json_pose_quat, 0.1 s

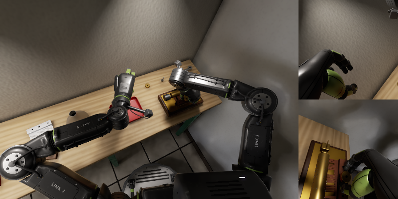R 485 -149 89, 1 1 -100, -9 -100 -1, 31, tips 15 24 125, 23 69 125, 6 70 125, -10 40 66, -22 39 60. L 518 149 216, 64 -9 -76, -74 17 -65, 33, tips 15 -23 125, 23 -70 125, 6 -71 125, -10 -40 66, -22 -39 60. Base. Camera 111 175 799, 47 -15 -87, -12 -99 10
{"right": {"position": [0.485, -0.149, 0.089], "rotation": [0.004, -0.999, 0.047, -0.004], "gripper": 0.031, "thumb": [0.015, 0.024, 0.125], "index": [0.023, 0.069, 0.125], "middle": [0.006, 0.070, 0.125], "ring": [-0.010, 0.040, 0.066], "little": [-0.022, 0.039, 0.060]}, "left": {"position": [0.518, 0.149, 0.216], "rotation": [0.234, -0.591, 0.729, -0.254], "gripper": 0.033, "thumb": [0.015, -0.023, 0.125], "index": [0.023, -0.070, 0.125], "middle": [0.006, -0.071, 0.125], "ring": [-0.010, -0.040, 0.066], "little": [-0.022, -0.039, 0.060]}, "base": [0.000, 0.000, 0.000]}

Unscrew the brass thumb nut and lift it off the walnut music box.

{"right": {"rotation": [0.004, -0.999, 0.041, -0.004], "gripper": 0.028, "thumb": [0.015, 0.027, 0.125], "index": [0.023, 0.067, 0.125], "middle": [0.006, 0.067, 0.125], "ring": [-0.010, 0.040, 0.065], "little": [-0.021, 0.039, 0.060]}, "left": {"thumb": [0.015, -0.022, 0.124], "index": [0.023, -0.071, 0.125], "middle": [0.006, -0.071, 0.126]}}
